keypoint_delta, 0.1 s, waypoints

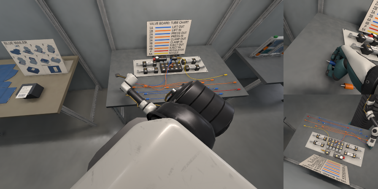R -135 694 525, -34 94 4, 14 1 99, 10, tips 17 30 106, 18 65 107, 6 44 75, -10 40 66, -22 39 60. Base. Head -45 60. Camera 695, 0 87 50, 100 0 0

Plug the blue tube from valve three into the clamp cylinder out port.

R500505500501499495501499504t500500500i500500500m499500500r500500500l500500500 B500500500 E501499
